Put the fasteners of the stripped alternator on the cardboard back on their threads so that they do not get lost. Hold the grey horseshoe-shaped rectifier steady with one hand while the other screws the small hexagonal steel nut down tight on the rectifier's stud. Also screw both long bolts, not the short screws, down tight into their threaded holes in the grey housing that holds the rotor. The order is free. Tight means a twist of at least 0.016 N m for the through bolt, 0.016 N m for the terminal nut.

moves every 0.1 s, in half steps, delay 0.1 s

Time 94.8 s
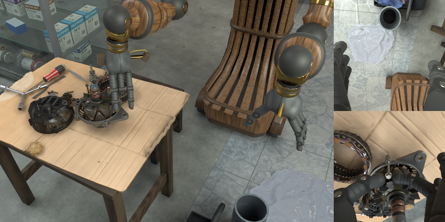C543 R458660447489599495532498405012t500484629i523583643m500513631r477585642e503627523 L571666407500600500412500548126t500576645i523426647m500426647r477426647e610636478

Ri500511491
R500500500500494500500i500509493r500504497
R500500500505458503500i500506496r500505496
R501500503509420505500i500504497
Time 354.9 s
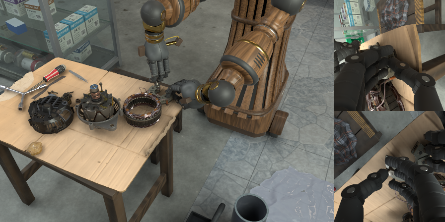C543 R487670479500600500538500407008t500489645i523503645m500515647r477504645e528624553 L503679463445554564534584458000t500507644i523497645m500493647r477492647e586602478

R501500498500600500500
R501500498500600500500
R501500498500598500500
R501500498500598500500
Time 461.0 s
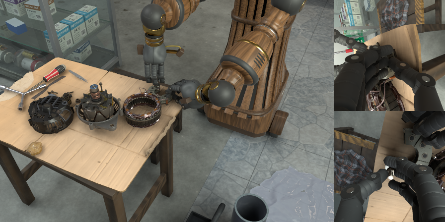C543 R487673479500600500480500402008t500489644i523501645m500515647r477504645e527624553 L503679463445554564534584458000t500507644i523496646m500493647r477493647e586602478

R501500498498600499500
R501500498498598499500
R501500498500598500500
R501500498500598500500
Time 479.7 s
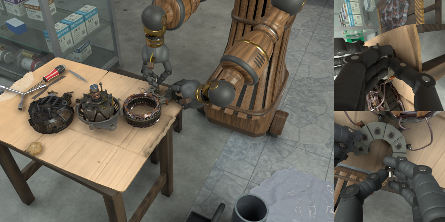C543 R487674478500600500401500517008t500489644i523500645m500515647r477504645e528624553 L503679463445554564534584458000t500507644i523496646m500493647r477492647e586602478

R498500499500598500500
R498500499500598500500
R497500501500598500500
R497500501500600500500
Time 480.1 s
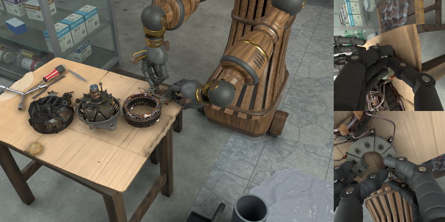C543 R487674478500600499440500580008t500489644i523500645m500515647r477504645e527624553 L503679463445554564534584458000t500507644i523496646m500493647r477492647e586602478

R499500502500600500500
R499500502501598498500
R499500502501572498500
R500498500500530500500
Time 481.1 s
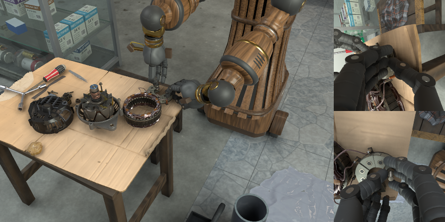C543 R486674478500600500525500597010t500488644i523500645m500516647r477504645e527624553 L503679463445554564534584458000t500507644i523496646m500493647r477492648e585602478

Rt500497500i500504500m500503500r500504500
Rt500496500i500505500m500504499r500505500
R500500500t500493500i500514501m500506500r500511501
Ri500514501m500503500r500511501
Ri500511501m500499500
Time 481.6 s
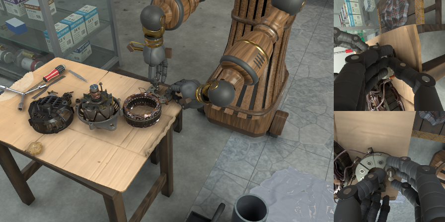C543 R486673478500600500525500597018t500484644i523507645m500520646r477510645e527624553 L503679463445554564534584458000t500507644i523496646m500493647r477492648e585602478

Rt500498501i500506501r500505501
Ri500503501
R500500500500474500500
R502500501500434500500
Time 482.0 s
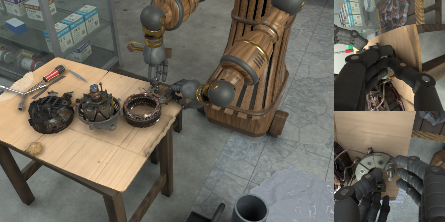C543 R486674478500600500525500597021t500480645i523518646m500519646r477518646e527624553 L503679463445554564534584458000t500507644i523496646m500493647r477492648e585602478

R502500501500408500500
R502500501500402500500i500501500
R502500501500402500500
R502498501500402500500
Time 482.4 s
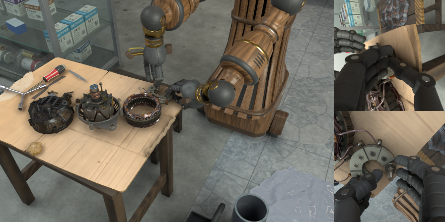C543 R486674478500600500464500593021t500480645i523518646m500519646r477519647e527624553 L503679463445554564534584458000t500507644i523496646m500493647r477492648e585602478

R500498500499402502500
R500500500499402502500
R502500501500402500500
R501500503500402500500
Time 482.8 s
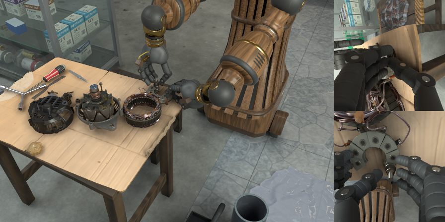C543 R487674478499600500410500543021t500480645i523519646m500519646r477519647e528624553 L503679463445554564534584458000t500507644i523496646m500493647r477492648e585602478

R499500502500402500500
R499500502500402500500
R499500502500402500500
R499500502502402501500
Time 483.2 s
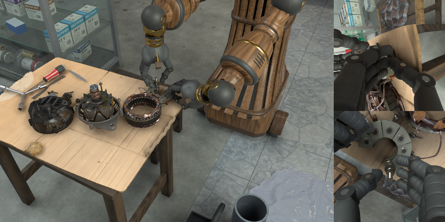C543 R487674478500600499405500470021t500480645i523519646m500519646r477519647e528624553 L503679463445554564534584458000t500507644i523496646m500493647r477492648e585602478

R499498502502400501500
R500498500500400500500
R499500502500402500500
R497500501500402500500
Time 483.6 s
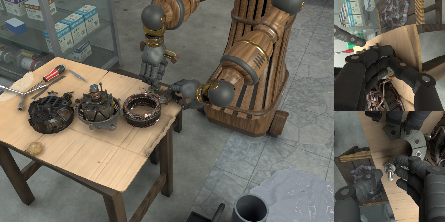C543 R486673478500600500452500412021t500480645i523519646m500519646r477519647e527624553 L503679463445554564534584458000t500507644i523496646m500493647r477492648e585602478

R498500499500402500500
R498500499500402500500
R500500500500402500500
R498498499500402500500
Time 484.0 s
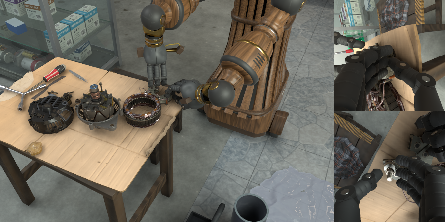C543 R486674479500600500526500403021t500480645i523519646m500519646r477519647e527624554 L503679463445554564534584458000t500507644i523496646m500493647r477492648e585602478

R498498499502402501500
R498500499502402501500
R501500498500402500500
R501500498500402500500
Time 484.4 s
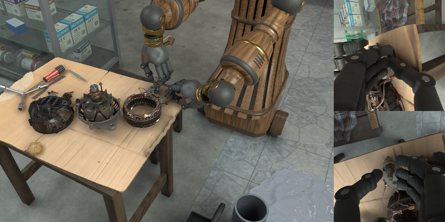C543 R486674478500600500585500447021t500480645i523519646m500519646r477519647e527624553 L503679463445554564534584458000t500507644i523496646m500493647r477492648e585602478

R500500500500402500500
R498500499500408500500
R498500499500444500500
R501498498500480500500
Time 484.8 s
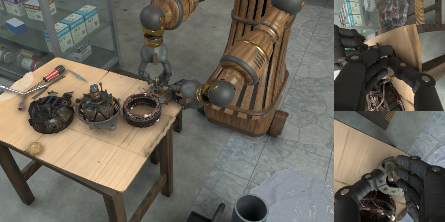C543 R486674478500600500598500518021t500480645i523519646m500519646r477519647e527624553 L503679463445554564534584458000t500507644i523496646m500493647r477492648e585602478

hold
hold
Rt500505500i500496500m500496500r500496500
Rt500506500i500495500r500495500
Rt500506500m500496500r500495500
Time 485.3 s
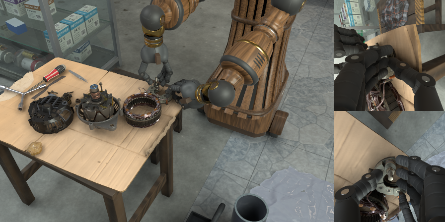C543 R486673478500600500596500527020t500481645i523518646m500518646r477518647e527624553 L503679463445554564534584458000t500507644i523496646m500493647r477492648e585602478

Rt500506500i500495500m500495500r500495500
Rt500506500i500495500r500495500
Rt500506500i500495500m500501500r500495500
Rt500500499i500495500m500501500r500495500
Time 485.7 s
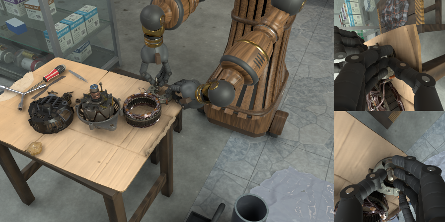C543 R486673478500600500596500527010t500487645i523512647m500514647r477512647e527624553 L503679463445554564534584458000t500507644i523496646m500493647r477492648e585602478

Rt500500499i500495500r500495500
Ri500495500r500495500
Rt500504499i500500499m500498499r500499499
Rt500507498i500500499m500496499r500499499
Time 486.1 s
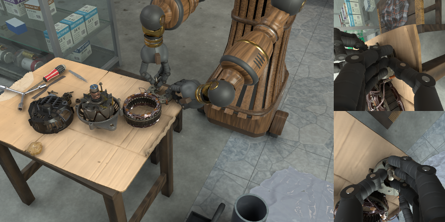C543 R486673478500600500596500527011t500487645i523506647m500516647r477506647e527624553 L503679463445554564534584458000t500507644i523496646m500493647r477492648e585602478

Rt500510496i500499498m500495498r500498498
R500500500500508500500i500498499m500494498
R499500502500542500500m500493498
R501500503500580500500
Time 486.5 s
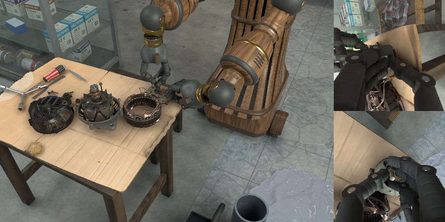C543 R486674478500600500598500520008t500491644i523505645m500516647r477504645e527624553 L503679463445554564534584458000t500507644i523496646m500493647r477492648e585602478

R502500501500596500500
R502500501500598500500
R502500501500598500500
R500500500500598500500
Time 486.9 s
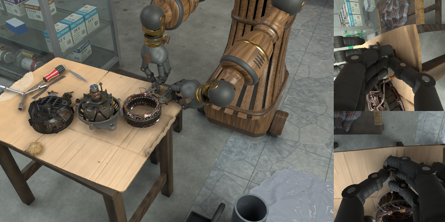C543 R486674479500600500587500450008t500491644i523505645m500516647r477504645e527624553 L503679463445554564534584458000t500507644i523496646m500493647r477492647e585602478

R501500498500598500500
R501500498498598499500
R503500499498598499500
R503500499500598500500
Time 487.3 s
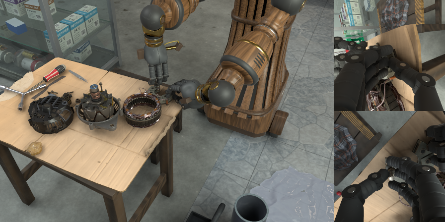C543 R486674479500600500529500404008t500491644i523505645m500516647r477504645e527624554 L503679463445554564534584458000t500507644i523496646m500493647r477493647e585602478

R501500498500598500500
R501500498500600500500
R501500498500600500500
R501500498500598500500
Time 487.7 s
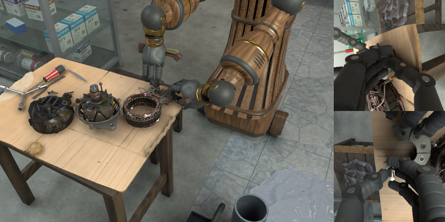C543 R487674479500600500454500411008t500491644i523505645m500516647r477504645e527624554 L503679463445554564534584458000t500507644i523496646m500493647r477493647e586602478

R499500497500598500500
R499500497500598500500
R498500499500598500500
R498500499500598500500
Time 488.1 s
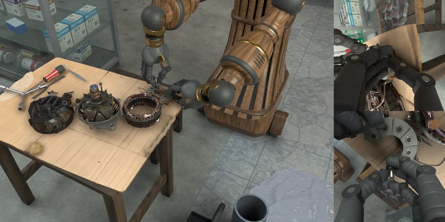C543 R487674478500600500406500466008t500491644i523505645m500516647r477504645e527624553 L503679463445554564534584458000t500507644i523496646m500493647r477492647e586602478

R498500499500598500500
R500500500500598500500t500506498m500492497
R500500500500598500500
R498500499500600500500
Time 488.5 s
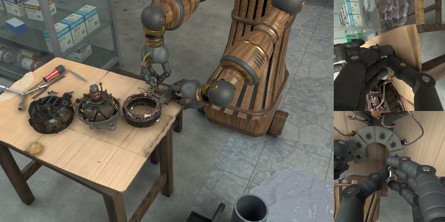C543 R487674478500600500408500540008t500490644i523505645m500516647r477504645e527624553 L503679463445554564534584458000t500507644i523496646m500493647r477492648e585602478

R498500499500600500500
R499500502500598500500
R499500502500598500500
R497500501500598500500
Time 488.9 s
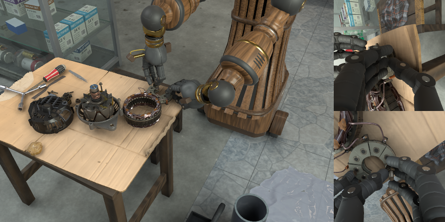C543 R486674478500600500462500592008t500490645i523505645m500516647r477504645e527624553 L503679463445554564534584458000t500507644i523496646m500493647r477491648e585602478

R497500501500598500500
R499500502500580500500
R499500502500540500500
hold
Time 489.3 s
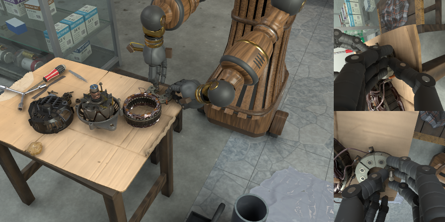C543 R486674478500600499524501597008t500490645i523505645m500516647r477504645e527624553 L503679464445554564534584458000t500507644i523496646m500493647r477491648e585602478

hold
Rt500506498m500494498
Rt500502499m500498499
Rt500499500i500501500m500501500r500501500
Rt500498500i500502500m500502500r500502500
Rt500497500i500504500m500503500r500504500
Rt500496500i500505500m500504500r500505500
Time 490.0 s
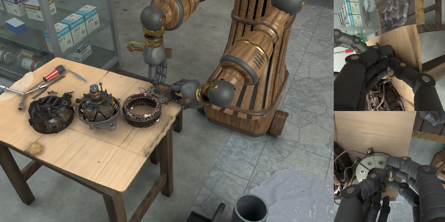C543 R486674478500600500525501597012t500488645i523506645m500517647r477505645e527624553 L503679464445554564534584458000t500507644i523496646m500493647r477491648e585602478

Rt500491500i500510501m500506500r500511501
Rt500493500i500510502m500503500r500511502
Rm500499500
Ri500504501m500497500r500505501
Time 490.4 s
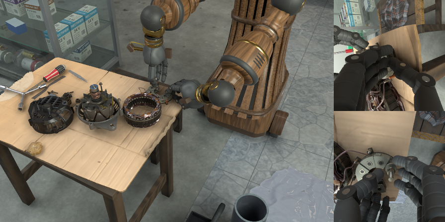C543 R486674478500600500525501597023t500481645i523516646m500522647r477515646e527624553 L503679464445554564534584458000t500507644i523496646m500493647r477491648e585602478

R500500500500496500500i500502500
R503500499500462500500
R503500499500424500500i500501500
R502500501500406500500
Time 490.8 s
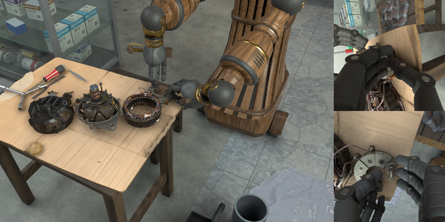C543 R486674478500600499505501600022t500480645i523518646m500519647r477519647e527624553 L503679464445554564534584458000t500507644i523496646m500493647r477491648e585602478

R500500500502402501500
R500498500502402501500
R502498501500402500500
R502500501500402500500
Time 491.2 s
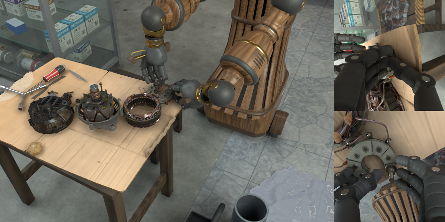C543 R486674478500600500435500576022t500480645i523519646m500519647r477519647e527624553 L503679464445554564534584458000t500507644i523496646m500493647r477491648e585602478

R501500503500402500500
R501500503500402500500
R499500502500402500500
R500500500500400500500
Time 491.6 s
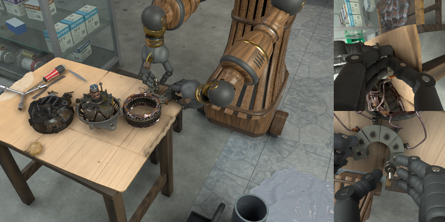C543 R487674478500600500401500511022t500480645i523519646m500519647r477519647e528624553 L503679464445554564534584458000t500507644i523496646m500493647r477491648e585602478

R499500502500400500500
R501500503500402500500
R499500502500402500500
R499500502500402500500
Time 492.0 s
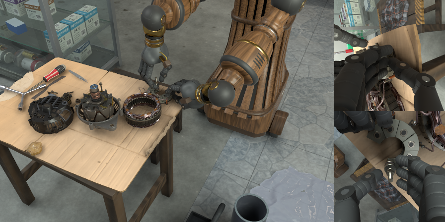C543 R487674479500600500421500439022t500480645i523519646m500519647r477519647e527624554 L503679464445554564534584458000t500507644i523496646m500493647r477491648e585602478

R499498502500402500500
R500498500502402501500
R498500499502402501500
R498500499500402500500
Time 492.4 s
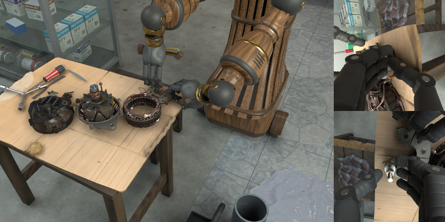C543 R486674479500600500484500401022t500480645i523519646m500519647r477519647e527624554 L503679464445554564534584458000t500507644i523496646m500493647r477491648e585602478

R497500501500402500500
R497500501500402500500
R500500500500402500500
R501498498500402500500
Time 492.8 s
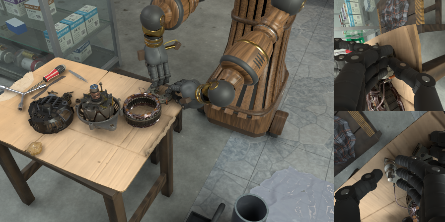C543 R486674479500600500556500417022t500480645i523519646m500519647r477519647e527624554 L503679464445554564534584458000t500507644i523496646m500493647r477491648e585602478

R499498497500402500500
R499500497500402500500
R498500499500400500500
R501500498500400500500
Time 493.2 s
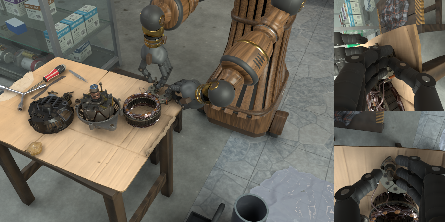C543 R486674478500600500598500479022t500480645i523519646m500519647r477519647e526624553 L503679464445554564534584458000t500507644i523496646m500493647r477491648e585602478

R501500498500418500500
R500500500500456500500
hold
R500498500
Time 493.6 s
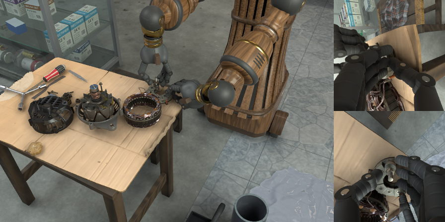C543 R486674478500600500596500527022t500480645i523519646m500519647r477519647e526624553 L503679464445554564534584458000t500507644i523496646m500493647r477491648e585602478

hold
Rt500506500i500495500m500494500r500495500
hold
Rt500506500i500495500m500494500r500495500
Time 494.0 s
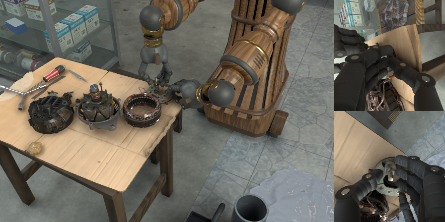C543 R486674478500600500596500527017t500482645i523517647m500517647r477517647e526624553 L503679464445554564534584458000t500507644i523496646m500493647r477491648e585602478

Rt500506500i500495500m500494500r500495500
R500500500t500506500i500495500m500499499r500495500
Rt500503500i500495500r500495500
Rt500500499i500495500r500495500
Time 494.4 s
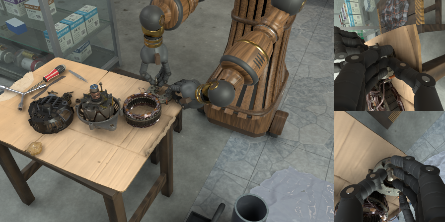C543 R486674478500600500596500527010t500487646i523511647m500514647r477511647e526624553 L503679464445554564534584458000t500507644i523496646m500493647r477491648e585602478

Ri500495500r500495500
Rt500503499i500500499r500499500
Rt500507498i500500499m500497499r500499499
Rt500510497i500499499m500495499r500498499
Rt500510496i500497499m500494498r500498498
